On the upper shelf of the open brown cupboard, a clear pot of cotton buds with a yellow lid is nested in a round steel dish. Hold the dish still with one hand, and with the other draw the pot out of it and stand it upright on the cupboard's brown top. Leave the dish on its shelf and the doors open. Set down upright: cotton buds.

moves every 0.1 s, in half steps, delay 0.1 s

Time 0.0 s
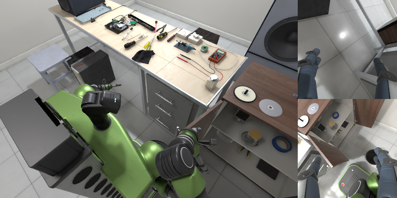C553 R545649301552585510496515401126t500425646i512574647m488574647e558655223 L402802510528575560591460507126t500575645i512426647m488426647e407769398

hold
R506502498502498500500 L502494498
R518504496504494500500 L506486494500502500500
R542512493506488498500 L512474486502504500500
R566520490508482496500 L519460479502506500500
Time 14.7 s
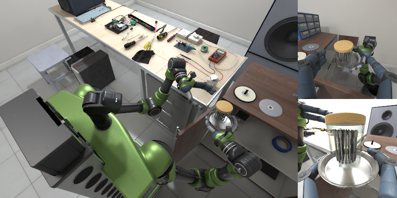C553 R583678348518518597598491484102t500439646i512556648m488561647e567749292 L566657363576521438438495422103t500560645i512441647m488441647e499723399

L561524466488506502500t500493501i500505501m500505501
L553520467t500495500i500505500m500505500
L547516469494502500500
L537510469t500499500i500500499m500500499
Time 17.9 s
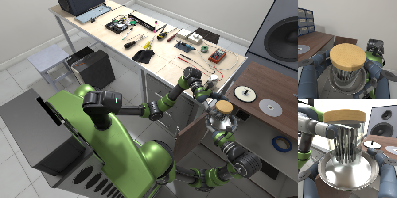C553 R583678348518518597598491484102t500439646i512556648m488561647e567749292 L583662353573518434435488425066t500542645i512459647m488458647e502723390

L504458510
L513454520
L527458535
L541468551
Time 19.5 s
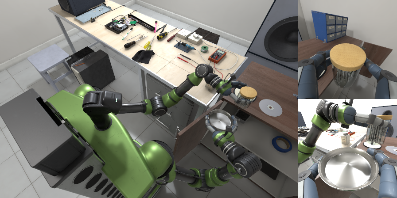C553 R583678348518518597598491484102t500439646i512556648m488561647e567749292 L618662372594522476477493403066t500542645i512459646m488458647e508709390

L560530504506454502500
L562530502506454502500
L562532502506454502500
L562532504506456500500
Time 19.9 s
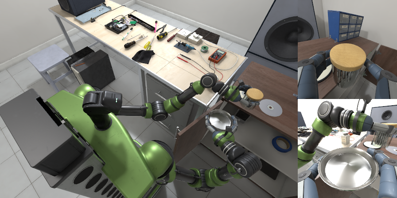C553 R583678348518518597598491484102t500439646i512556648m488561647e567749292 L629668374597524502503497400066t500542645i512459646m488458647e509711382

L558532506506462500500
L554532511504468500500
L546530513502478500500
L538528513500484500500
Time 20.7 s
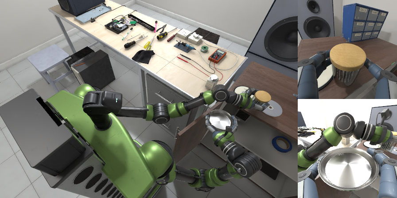C553 R583678348518518597598491484102t500439646i512556648m488561647e567749292 L645678378593524529530500405066t500542645i512459646m488458647e511705374

L498498500
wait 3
L496500498
L496506498498500502500
L496514498
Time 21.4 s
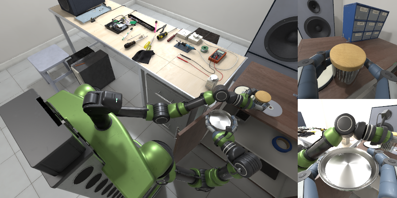C553 R583678348518518597598491484102t500439646i512556648m488561647e567749292 L645678378593524529530500405066t500542645i512459646m488458647e511705374

L498520498498500504500
L498522498
L498518498498502502500
L496514500
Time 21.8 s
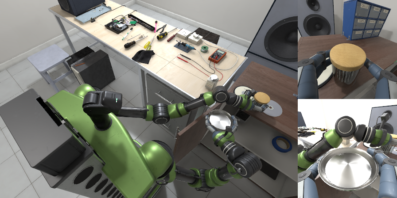C553 R583678348518518597598491484102t500439646i512556648m488561647e567749292 L645681378592526529530499405066t500542645i512459646m488458647e511706374

L496508500
hold
hold
R504506498500504500500 Lt500491499i500507499m500508499
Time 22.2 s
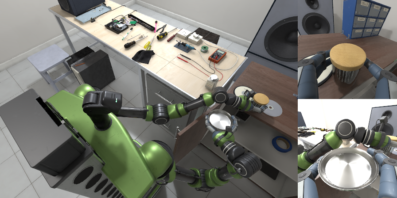C553 R583678348518518597598491484102t500439646i512556648m488561647e567749292 L645683377592526528529499404066t500542645i512459646m488458647e511707374

R510516496500506500500 Lt500497500i500502500m500503500
R522534493500512498500 Lt500501500i500499500m500499500
R534550491500518498500 Lt500502500i500498500m500498500
R548570487500526500500 Lt500503500i500497500m500497500
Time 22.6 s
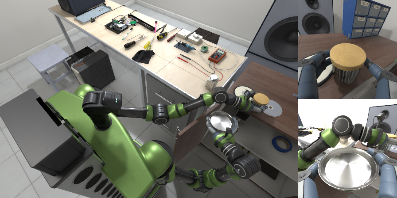C553 R586681348522517596597490479102t500439646i512556648m488561647e564751292 L645683377592527528529499404069t500543645i512458646m488457647e511707374

R558586484500530500500 Lt500504500i500496500m500496500
R566600486500534500500 Lt500512500i500489500m500488500
R570606488498536500500 Lt500513500i500488500
R570608492498536500500
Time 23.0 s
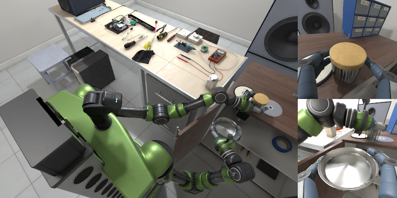C553 R597696345538517591592491463102t500439646i512556648m488561647e553759291 L645684377592527528529499404084t500551646i512451647m488449647e511707374

R570610496498536500500 L496496500t500504500
R570610502498534500500 L490494498
R570612504500534500500 L482490496m500499500
R570610506500534500500 L470484491
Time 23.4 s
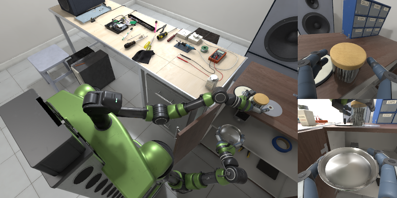C553 R610715345556518581583491445102t500439646i512556648m488561647e538767292 L644684377592527528529499404096t500558645i512444647m488444647e511707374

R570610508500534500500 L458476487
R572606512498534498500 L443470482
R576604516498534498500 L433462480
R583598522498532500500 L425458478500500498500
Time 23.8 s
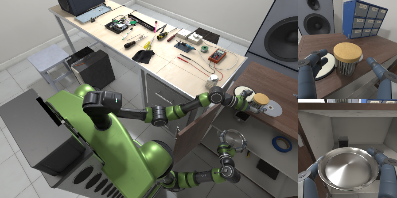C553 R622734346570517569571490430102t500439646i512556648m488561647e526772295 L637680375592527528529499404097t500558645i512444647m488444647e509712374

R587592528500532500500 L419450476502502496500
R591584534500530500500 L411444474502506494500
R595580539500528500500 L407438473504508494500
R599574543500528500500 L409436474504510492500
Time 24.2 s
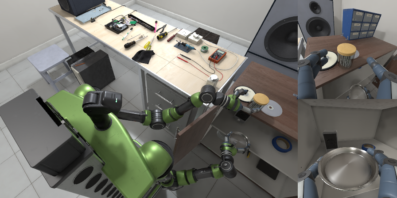C553 R638751350582518555557490419102t500439646i512556648m488561647e523772297 L624672371593524526527499404097t500558645i512444647m488444647e506719372

R601574545500528500500 L417442476504510492500
R601572543500528500500 L435454480502508494500
R599570543502526500500 L454466485502506496500
R591566539502524500500 L474482491
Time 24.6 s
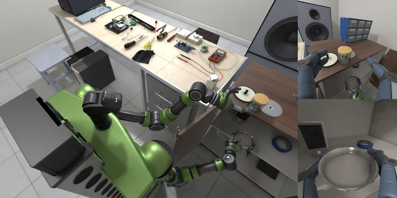C553 R655765357589518542544490411102t500439646i512556648m488561647e529770300 L611663367595520522522500403097t500558645i512444647m488444647e505722371

R581560536502522500500 L486490496
R565552530500516500500
R551542523500512500500
R534528515
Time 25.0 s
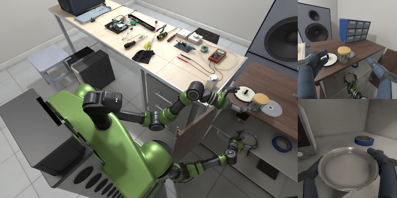C553 R668776362593518531533490406102t500439646i512556648m488561647e538767305 L609661366596520521521500402097t500558645i512444647m488444647e505723371

R520518507502504500500
R508510504
hold
R500498502t500506501i500498500m500492501
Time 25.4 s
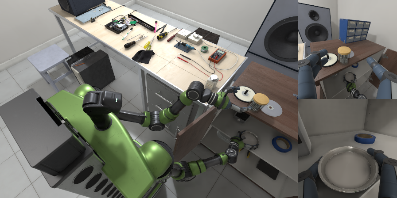C553 R672780364594517529531490405102t500439646i512556648m488561647e542765306 L609661366596520521521500402097t500558645i512444647m488444647e505723371

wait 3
R498498500t500504501m500494501
Rt500501500m500498500
Rt500499500i500501500m500501500
Rt500498500i500503500m500502500
Rt500497500i500504500m500503500
Rt500496500i500505500m500504500
Rt500488500i500515500m500508501
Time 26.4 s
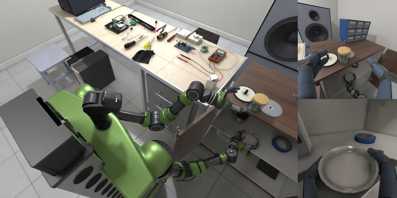C553 R672780364594517529531490405107t500436646i512558648m488564646e542765307 L609661366596520521521500402097t500558645i512444647m488444647e505723371

Rt500490500i500515499m500508500
Rt500493500m500506500
Rt500498500i500504499m500503500
hold
R492496498
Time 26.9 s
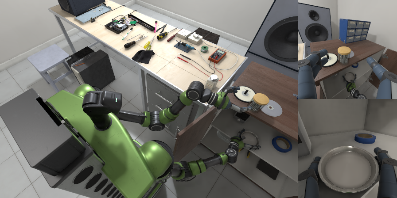C553 R672780364594518529531490405126t500425646i512573647m488574647e542765307 L609661366596520521521500402097t500558645i512444647m488444647e505723371

R484494494
R470490491
R456486485
R439482482
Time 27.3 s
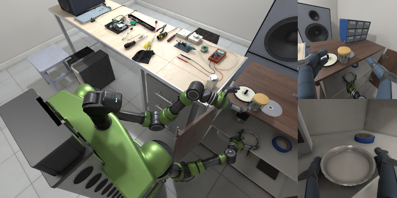C553 R669780363594518529531490405126t500425646i512573647m488574647e540766306 L609661366596520521522500402097t500558645i512444647m488444647e505723371

R427476478500500504500
R415466476500502508500
R407458473500502514500
R397448471503504520500
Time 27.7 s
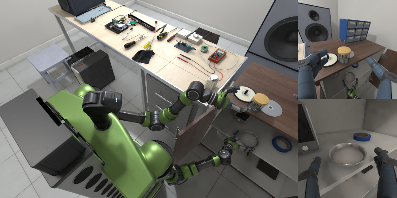C553 R657776359594520529531491405126t500425646i512573647m488574647e529770303 L609661366596520521521500402097t500558645i512444647m488444647e505723371

R393442467503504526500
R397442469503504528500
R409446472503502526500
R431458480501502520500
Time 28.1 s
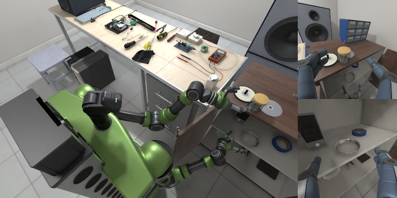C553 R639767354590533527530497405126t500425646i512573647m488574647e516773299 L609661366596519521521500402097t500558645i512444647m488444647e505723371

R452470485500502514500
R472484493
hold
hold
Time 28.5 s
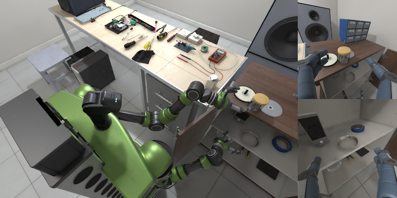C553 R631763352588541526529500404126t500425646i512573647m488574647e512774298 L609661366596520521521500402097t500558645i512444647m488444647e505723371

hold
hold
hold
hold
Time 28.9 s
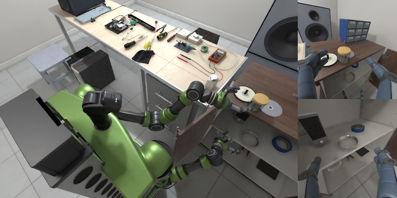C553 R631763352588541526529500404126t500425646i512573647m488574647e512774298 L609661366596520521521500402097t500558645i512444647m488444647e505723371

hold
hold
hold
hold
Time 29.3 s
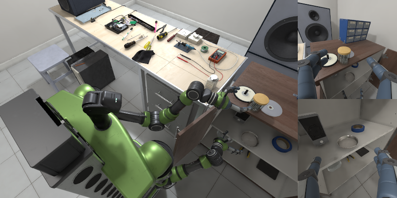C553 R631763352588541526529500404126t500425646i512573647m488574647e512774298 L609661366596520521521500402097t500558645i512444647m488444647e505723371

done
